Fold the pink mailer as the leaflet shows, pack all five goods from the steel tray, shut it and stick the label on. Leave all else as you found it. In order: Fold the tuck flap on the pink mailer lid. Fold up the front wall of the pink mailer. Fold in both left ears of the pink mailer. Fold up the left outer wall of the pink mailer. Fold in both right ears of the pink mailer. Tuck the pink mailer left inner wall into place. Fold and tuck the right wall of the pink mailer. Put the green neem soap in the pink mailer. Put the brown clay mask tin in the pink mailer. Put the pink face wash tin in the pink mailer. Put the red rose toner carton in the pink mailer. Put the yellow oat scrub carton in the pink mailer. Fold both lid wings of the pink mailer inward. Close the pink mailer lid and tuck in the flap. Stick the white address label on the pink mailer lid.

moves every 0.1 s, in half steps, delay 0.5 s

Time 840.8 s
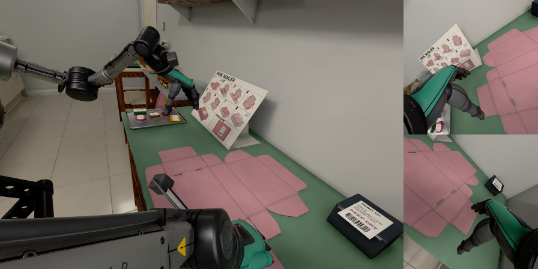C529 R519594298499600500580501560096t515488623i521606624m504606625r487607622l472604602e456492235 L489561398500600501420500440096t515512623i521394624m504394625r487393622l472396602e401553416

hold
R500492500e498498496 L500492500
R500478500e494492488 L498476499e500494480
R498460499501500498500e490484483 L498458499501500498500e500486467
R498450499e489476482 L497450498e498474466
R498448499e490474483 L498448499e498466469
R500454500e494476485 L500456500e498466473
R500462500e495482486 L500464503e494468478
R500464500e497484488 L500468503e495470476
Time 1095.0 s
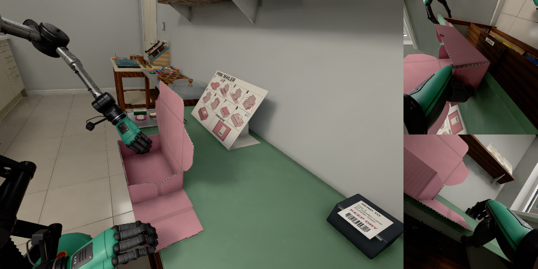C529 R476612316572558538551419527058t515512624i521585625m504585625r488585622l472586609e358569272 L451611410554574541457483589004t511456624i521436624m504438624r488440622l472439609e357524453

R497428518530500517500t501498500
R493436522533500520500
R490442527533500520500
R484450538531500518500t502501500 L496518505503500502500m501504499r499500500
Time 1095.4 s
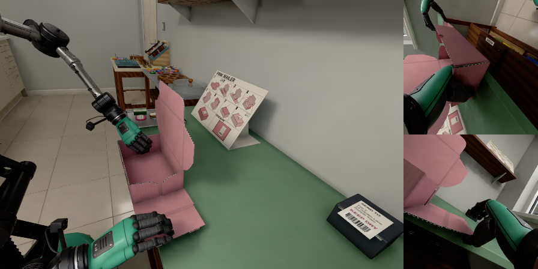C529 R483606320571558540553419524055t515512624i521582625m504583625r488585622l472586609e363570270 L451611411553574541457483589004t511456624i521436624m504438624r488440622l472439609e357524453

R481458546532500517500t503502500
R481470548534500518500
R483488545532500517500t503502501
R495518526529500514500
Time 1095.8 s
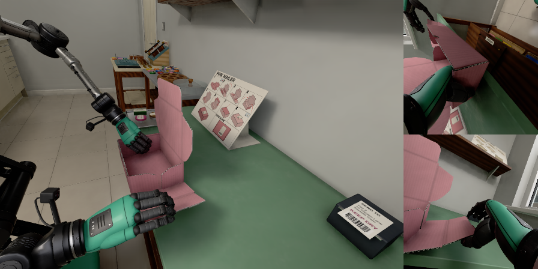C529 R482590324563558553564424507060t514508624i521583625m504583625r488585622l472586609e363567261 L451611411554573541457482588005t512457624i521436624m503439624r488441621l472439609e357525453

R510546503523500512500t503501501
R517562488516500509500
R514566481509500504500
R506564492500500500500
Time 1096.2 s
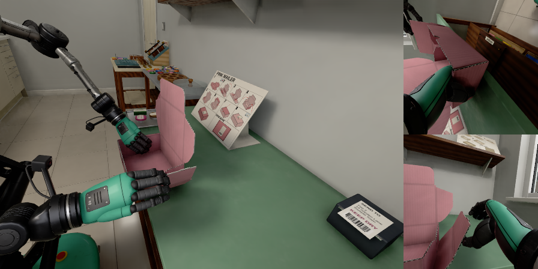C529 R477580334554550568576436488059t514509624i521583625m504583625r488585622l472586609e360567264 L451611411555573541457482588005t512457624i521436624m504438624r487441621l472439609e357525453

R498556509492500497500
R495534524483500492500t500498499
R494510528476500489500t499499499
R494494528471500486500t498499499
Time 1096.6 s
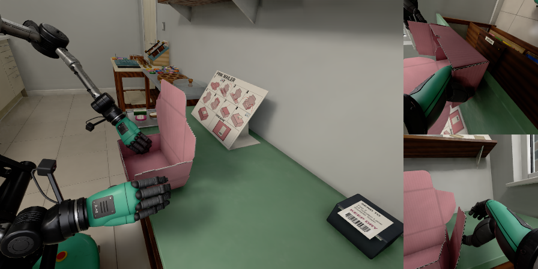C529 R478590334550543575580444479057t516512625i521583625m504583625r488585622l472586609e363569266 L451611411554573542457481588005t511457624i521436624m504438624r487441621l472439609e357525452

R496484529468500483500
R497482528466500485500t499500500
R497484528468498483500
R496486532470492480500
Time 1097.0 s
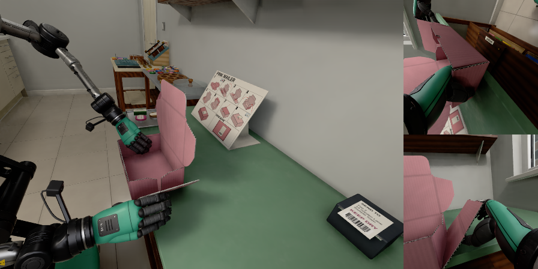C529 R478599336552546572578439483058t517510625i521583625m504583625r488585622l472586609e363570271 L451611411554573542457481588004t511457624i521436624m504438624r487441621l472439609e357525452

R496488535472486481500
R497490538474482481500
R496492535476478482500
R498496529478476483500
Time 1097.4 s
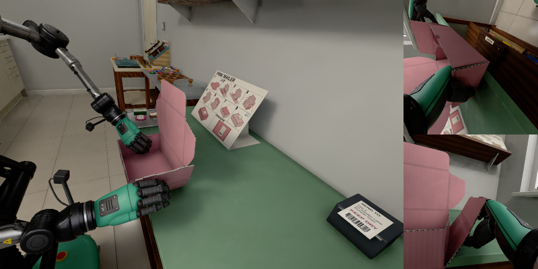C529 R477596341558555560570428499058t515510624i521583625m504583625r488585622l472586609e360570275 L451611411554573542457482588005t511457624i521436624m504438624r487441621l472439609e357525452

R502496524480472487500
R506498519481470488500i500501500
R508500513481470488500 Lt506473487m500505498r501501499
R505504514480472490500
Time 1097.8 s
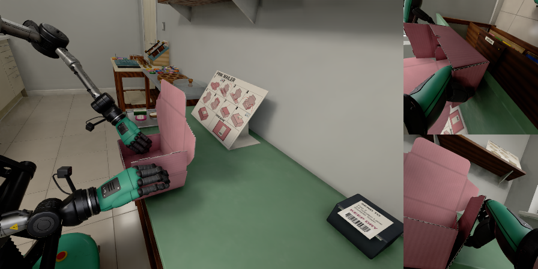C529 R475594349561558555557420521058t515510624i521583625m504583625r488585622l472586609e366571271 L451611411554573542457482588005t511457624i521436624m504438624r487441621l472439609e357525452

R505504516476474489500i502502501
R504504518473476490500 Lr501502499
R504506518471478488500
R502506517471478488500i503501500
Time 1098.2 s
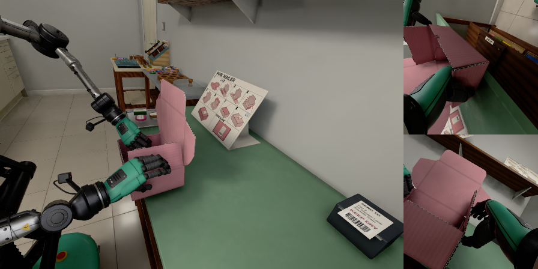C529 R475593353556560558541420544058t515510624i520582625m504583625r488585622l472586609e382569257 L451611411554573542457481588005t511457624i521436624m504438624r487441621l472439609e357525452

R502504517471478486500
R504506515473482482500i502500500
R503508512473484480500
R503508512474486478500
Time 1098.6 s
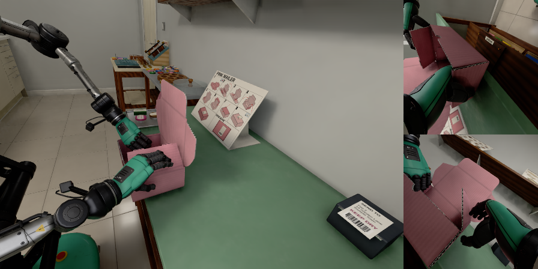C529 R476594356551565556524427564059t515510624i520584626m504583625r488585622l472586609e400562247 L451611411554573542457481588004t511457624i521437624m504439624r488441621l472439609e357525452

R503508512475486476500
R502510514474486475500i500499500
R503508512474488478500 Lt508472486i500510497r500501500
R502506507485492486500
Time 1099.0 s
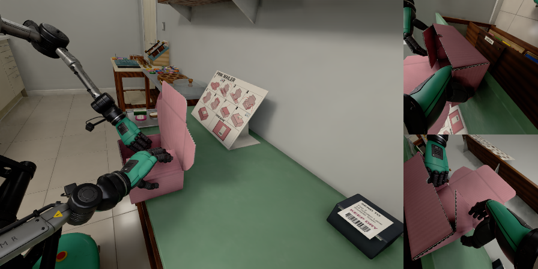C529 R476595358551570550508438578059t515510624i522584626m504583625r488585622l472586609e412555243 L451611411554573542456481588004t511457624i521437624m504439624r488441621l472439609e357525452

R502504504495498496500
hold
R502500501
hold
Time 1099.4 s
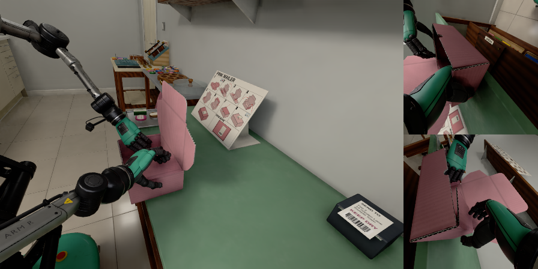C529 R476597360559568543489454588059t515510624i522584626m504583625r488585622l472586609e424548243 L451611411554573542456481588004t511457624i521437624m504438624r488441621l472439609e357525452

hold
R502508504487490498500t500503500i500498499m500497500r500497500l500498500
R503514502475480494500t500509500i500492500m500492500r500492500l500492500
R506518499472478491500t500512500i500488500m500488500r500488500l500489500
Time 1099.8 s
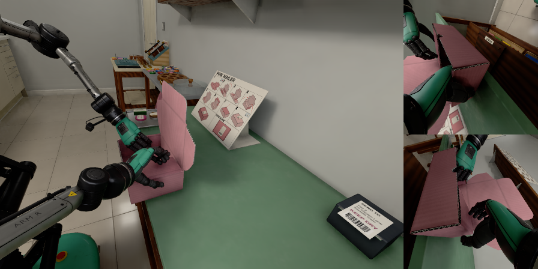C529 R476597361562567540483461591058t515510624i521584626m504583625r488585622l472586609e427545244 L451611411554573542456481588004t511457624i521437624m504438624r488440621l472439609e357525452

R504520498470478493500t500511500i500488500m500489500r500488500l500489500
R505520496472480494500t500498500i500496500m500495500r500495500l500496500
R509524494474480495500t501503500i500497500m500500499r500496500l500496500
R510528493476482495500t501504499i500496499m500501500
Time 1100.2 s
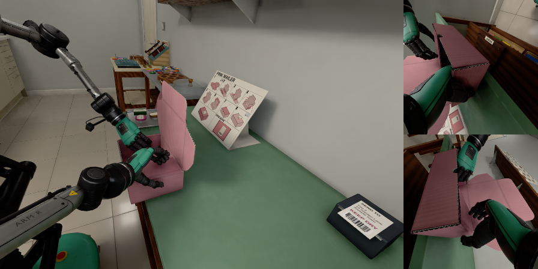C529 R476598361561568539478467592056t515511624i521583625m504582625r488583622l472585609e434539245 L451611411554573542456481588004t511457624i521437624m504438624r488440621l472439609e357525452

R513528492480486497500t500507499i501495499m500499500l500497500
R508520496486492499500t500505499r500498500l500498500
Rt500504500i501495500m500497500r500497500l500497500
Rt500504500i500495500m500497500l500497500
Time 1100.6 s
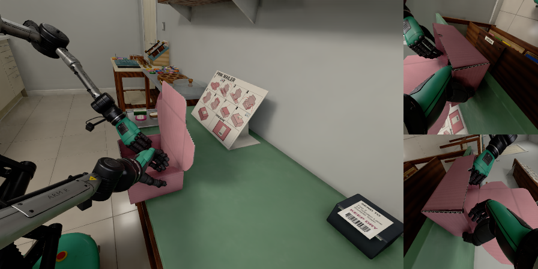C529 R477601361561571535464485592039t515520624i521577626m504570625r488571622l472574609e444528250 L451611411554573542457481588004t511457624i521437624m504438624r488440621l472439609e357525452

R502504501500500500500t500505500i500494500r500497500
R502502501t500506499i500493499m500496499r500497500l500497500
Rt500507498i500492499m500496499r500497500l500497500
Rt499495501i500498500m500502500r500504500l500503500
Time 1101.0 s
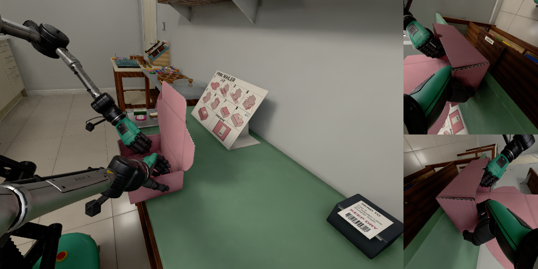C529 R479606359559574532454499589033t515524623i521574625m504570625r488569622l472571609e450520256 L451611411554573542457481588004t511457624i521437624m504438624r488440621l472439609e357525452

Rm500503501
Rt499492502i500499500
Rt500497500
R503502500t500502500i500499500m500498500r500498500l500498500 Lt509473487i500509498
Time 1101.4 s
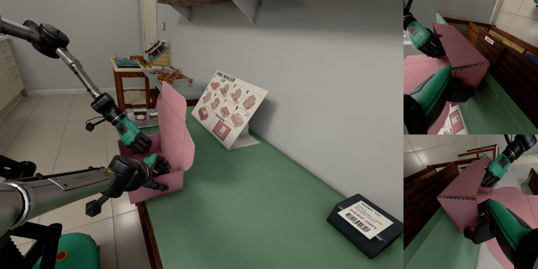C529 R479606359559574531454500589025t516529623i521571625m504567625r488565622l472568609e450520256 L451611411554573542457481588004t511457624i521437624m504438624r488440621l472439609e357525452

R504504498t500506500m500495500r500495500l500495500
R504504495t500505500i500499500m500495500r500495500l500495500 Lt509474488i500508498
R504504495502500501500t500504500i500499500m500499500r500495500l501494500 Lm500504499
R504506495t500504500m500500499r500495500l501494500 Lt508475489
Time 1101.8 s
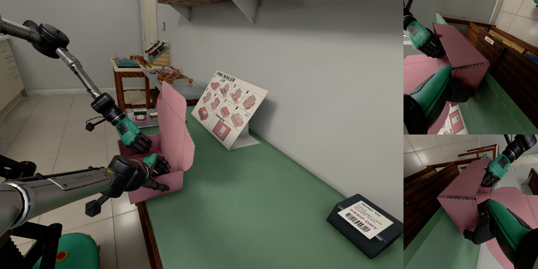C529 R479606359560574531454500589030t515524624i521570625m504569625r488569622l472571609e450520256 L451611411554573542457481588004t511457624i521437624m504438624r488440621l472439609e357525452

R505506494t500504500r500495500l500494500
R503506492t500504500r500499500l500494500
R503506492t500504500l500494500
R504508491t500504500m500499500r500499499l500494500
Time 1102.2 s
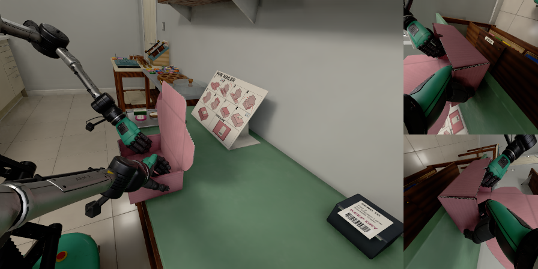C529 R479607358559574531454500589025t515528624i521571626m504567626r488565622l472567609e450520256 L451611411554573542457481588004t512457624i521437624m504438624r488440621l472439609e357525452

R506508492500500503500t500504500l500496500
Rt500504500l501500499
R505508494t500504500l501500499
Rt500502499i500496499m501497499r500499499l501509499
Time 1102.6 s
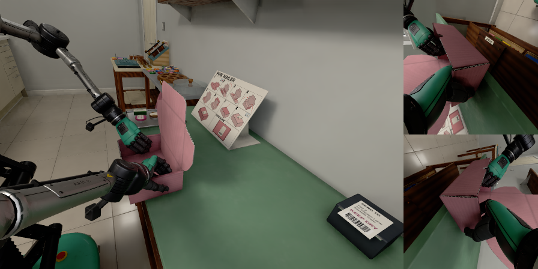C529 R479607358559574532453499588022t515533624i521572626m504569626r488564623l472559610e449521255 L451611411554573542457481588005t512457624i521437624m504438624r488440621l472439609e357525452

Rt501510496i500491498m501495498r500498499
Rt502518492i500486497m501492497r501496499l500506500
R504510495t503521491i500484496m501491497r501495498l500502500
R504514495
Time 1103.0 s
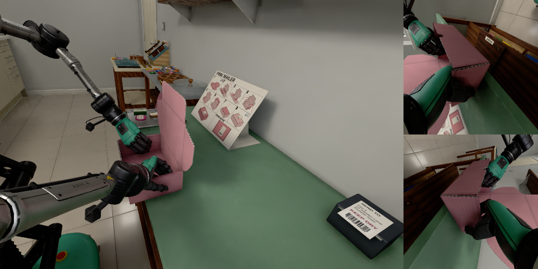C529 R479607357558574533453498588019t515537625i521573626m503569626r487565622l472557610e449521254 L451611411554573542457481588005t511457624i521437624m504438624r488440621l472439609e357525452

R504516495m500491497
R504520495497502500500r500496499
R504524495
R504526495
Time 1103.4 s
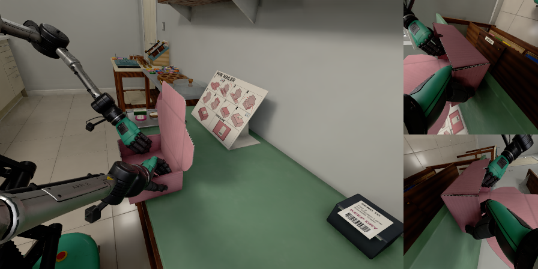C529 R479607357558574533453497588017t515539624i520573626m504569626r487565622l472565609e449521254 L451611411554573542457481588005t511457624i521437624m504438624r488440621l472439609e357525452

R504528495
R505532494
R505536494
R505538494
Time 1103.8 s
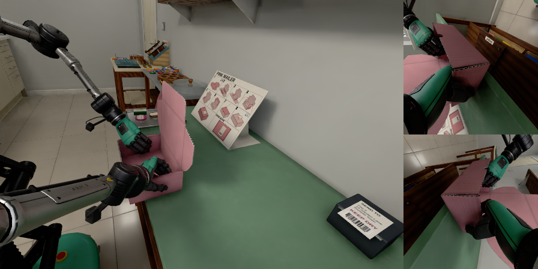C529 R479607357559573534453497588016t515539623i520572625m503569625r487565621l472565609e449522254 L451611411554573542457481588005t512457624i521437624m504438624r488440621l472439609e357525452

R505538494
hold
hold
R505530494t505525489i501484497l500499500 Lt510472486i499510497m500506497
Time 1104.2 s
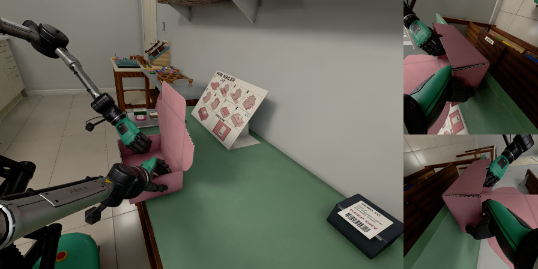C529 R479608357559573534453497588016t513539623i519572625m503569625r487565621l472565609e448524254 L451611411554573542457481588005t512457624i521437624m504438624r488440621l472439609e357525452

R505522494t506529486i501482496m502490498 Lt510468483i499512496m501507497r500503499
R505516494i501481495m502490497
R505510494t506529485 Lt510467482m501507497
R505504494l500501500 Li500512496
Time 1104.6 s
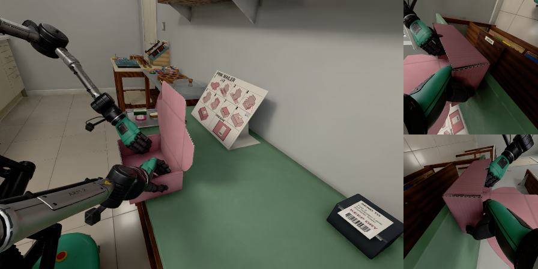C529 R479608357559573535453496588016t513539623i519571625m503568625r487565621l472565609e448524254 L451611411554573542457481588005t511457624i521437624m504438624r488440621l472439609e357525452

R505500494
R504500495
R505500496
hold
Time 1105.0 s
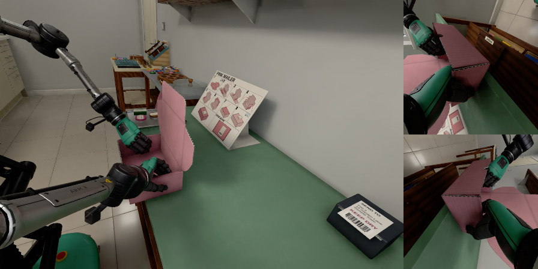C529 R479608357559573534453497588016t514540623i520572625m504569625r487565622l472564609e448523254 L451611411554573542457481588004t511457624i520437624m504438624r488440621l472439609e357525452

hold
Rt502528486r501495499l501499500
hold
hold
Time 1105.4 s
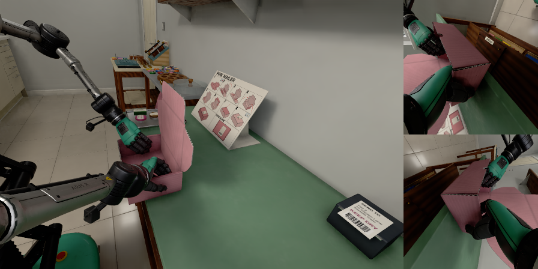C529 R479607357558574533453498588015t516540623i520572625m504569625r487565622l472565609e449521254 L451611411554573542457481588004t512456624i520437624m504438624r488440621l472439609e357525452

R503502502t501515494i500490498m500494498r500498499
R502502507t500500499i500499500m500499500r499500500l499501500
R500504513497502498500t500499500i500501500m500501500r500501500l499502500
R500510517491500496500t500499500i500502500m500502500r500502500l499503500
R498518516488500496500i500503500m500503500r500503500l500503500
R499522514491500496500t501501499i500503500m500504500r500504500l500503500
R500516510494500498500t501491499i500507500m500507500r500507500l501509500
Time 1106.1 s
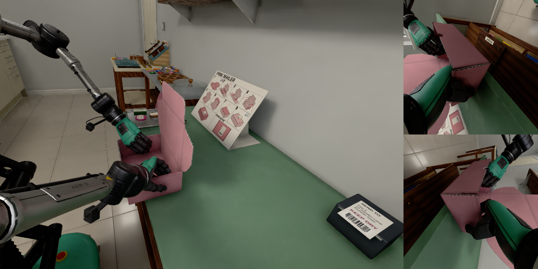C529 R479607357558574533453498588016t516540623i520572625m504569625r488565622l473564609e449521254 L451611411554573542457481588004t512456624i520437624m504438624r488440621l472439609e357525452

Rt501487499i501507500
Rt501486499i501506500m500502500
R500502503t500492500m500498500
Rt500499501m500496500
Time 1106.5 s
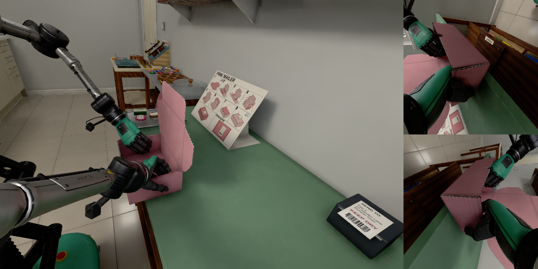C529 R479609358561574528454504589024t515534624i520575625m504571625r488567622l472567609e451520258 L451611411554573542457481588004t512456624i520437624m504438624r488440621l472439609e357525452

hold
Ri500498500m500497500
Rt500504500i500495500m500500499r500497500l500497500
R501498498502500501500t499500500r500495500l500495500
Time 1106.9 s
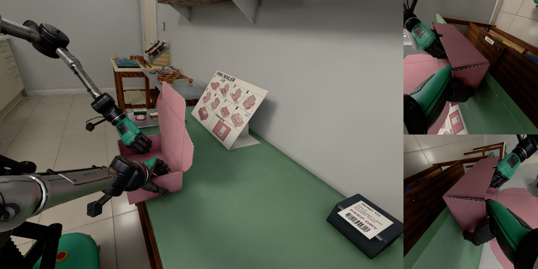C529 R479611359561574527454506589044t516521624i521583625m504577625r487573622l473576609e452520260 L451611411554573542457481588004t512456624i520437624m504438624r488440621l472439609e357525452

R504496495504500501500t500501500i500499500m500499500r500498500l500499500
R505496494506500502500t501513497i500493499m500495499r500502500
R504496495505500504500t502526492i499487498m500492498
R504496495505500504500t503531488i499482497m500490497
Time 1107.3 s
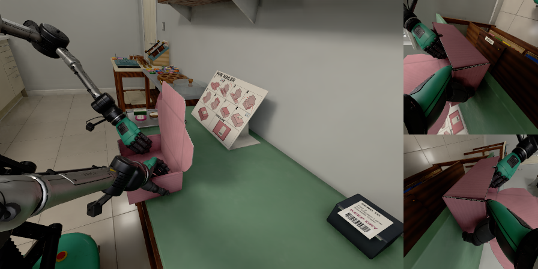C529 R479611360561574527454506588044t515520625i521583625m504575626r487573622l473576609e452520261 L451611411554573542457481588004t512456624i520437624m504438624r488440621l472439609e357525452

R504496495506500502500t502522491
R502496497506500502500t502516495m500491498r500496500l500497500
R502494497505500504500i500488498m500490498l500496500
R504494495505500504500t502516495i500486498m500489498r500495500l500496500
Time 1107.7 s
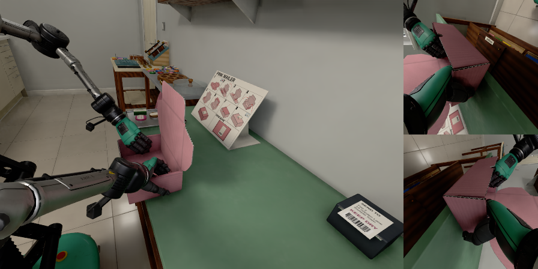C529 R479610359561574529454503589039t515524624i521581625m504575625r487571622l473574609e451521258 L451611411554573542457481588004t512456624i520437624m504438624r488440621l472439609e357525452

R505494494506500502500t503519492i500484497m501487497
R506494492506500502500
R506496492506500502500t503521491i499483496m500485496r500497500l500497500
R508496493t503521491r500496500
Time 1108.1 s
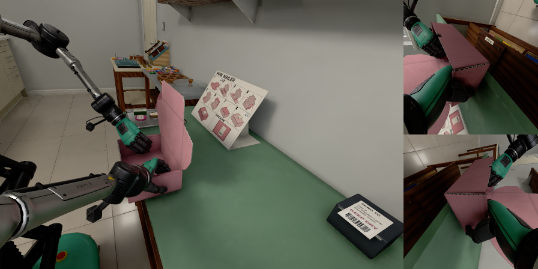C529 R479609358559574532454499589020t516537621i520574624m504571624r487572622l473574609e449522256 L451611411555573542457482588004t512456624i520437624m504438624r488440621l472439609e357525453

Rt503522491m500486495r500494498l500497500
Rt503522490i500485496m501485495r500494498l500497500
hold
Rt503523490l500498500
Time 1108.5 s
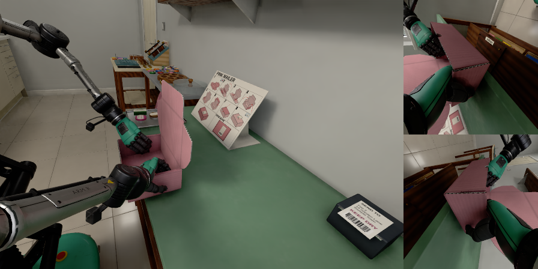C529 R479608357557574535453494588016t516539621i521571625m505569625r487568622l472570609e448523253 L451611411555573541457482589004t512456624i520436624m504438624r488440621l472439609e357525453

hold
Rt502524489i499487496m500486495r501496499l500498500
hold
Ri499487496m500485494l500498500
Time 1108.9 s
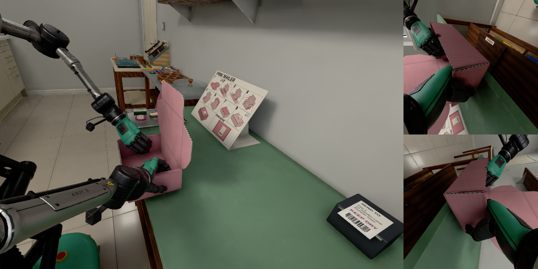C529 R479608357557574535454494588013t516540622i521568625m504567626r487566622l472567609e448523253 L451611410555573541458482589004t512456624i520436624m504438624r488440621l472439609e357525452

hold
Rt502524488r500496499l501498499
hold
hold
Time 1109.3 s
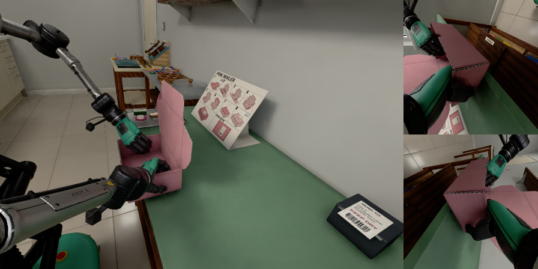C529 R479608357557574535454494589011t516540622i521566625m505565626r487565622l472564609e448523253 L451611410555573541458482589004t512456624i520436624m504438624r488440621l472439609e357525452

hold
hold
R507496498505498504500
R507496498506498509500 Lt511468483m500509497
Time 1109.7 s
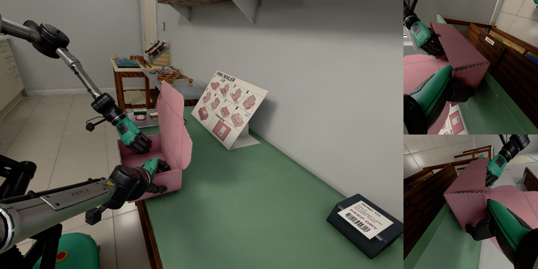C529 R479608357557574535454494589009t516540622i521565624m505564626r488564622l472563609e448523253 L451611410555573541458482589004t512456624i520436624m504438624r488440621l472439609e357525452

R507498498507498510500
R507498498507500510500
R507498498506500512500
R507500498506500512500
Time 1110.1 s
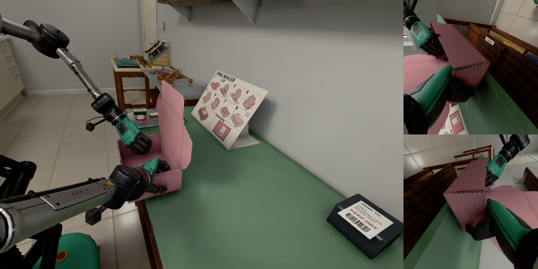C529 R479608357557575535454494589009t516540622i521565624m505564626r488564622l473563609e448523253 L451611410555573541458482589004t512456624i520436624m504438624r488440621l472439609e357525452

R506500499506500512500t503524489i500493498m500487494r500496499l500498500
R506500499505500514500
R507500500505502514500
R504500501505502514500
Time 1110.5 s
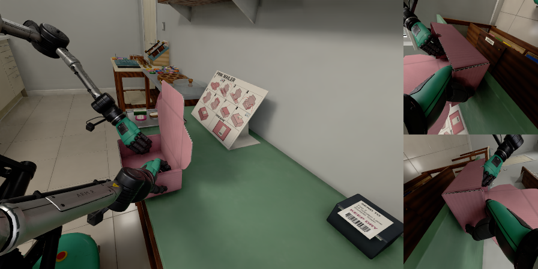C529 R480608357551578537454488588006t516541622i521562624m505562625r488564621l473565609e449522254 L451611410555573541458482589004t512456624i520436624m504438624r488440621l472439609e357525452

R504500501
hold
R504498501502502504500t504524488i499494498l498496500
hold
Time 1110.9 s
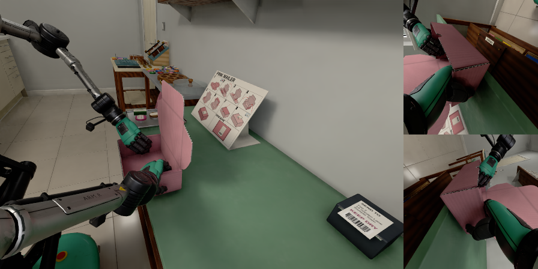C529 R480608357544580540454481587005t516542622i521561624m505562625r487564621l473567609e449521255 L451611410555573541458482589004t512456624i520436624m504438624r488440621l472439609e357525452

Rt505525487m500487494r501495499l498495499
hold
hold
hold
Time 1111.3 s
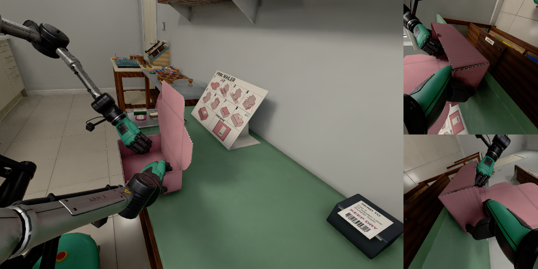C529 R480608356540581542454479586005t515541622i521561624m505562625r487565622l474568609e449521255 L451611410555573541457482589004t512456624i520436624m504438624r488440621l472439609e357525452

R503502502500504497500t505521490i500497499l498495500
R502508504496504492500t504518492i500499500m499489495
R500514503494502488500t504516493i500500501r500496499
R499516502494502485500t504514494
R498516503492502484500t503513495m501490496l498496500
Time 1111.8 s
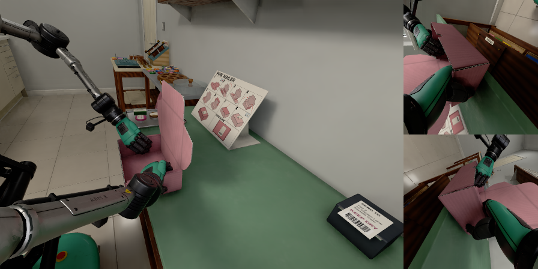C529 R480608356540582542454478586004t515542622i521560624m505561625r488564622l473568609e449521255 L451611410555573541457482589004t512456624i520436624m504438624r488440621l472439609e357525452

R498520503491502486500t504512496i500500499l499496500
R498524503491502486500t504511496
R496530502491502486500t502512495i500496498m500494498l502496499
R497532500492500487500t502512496
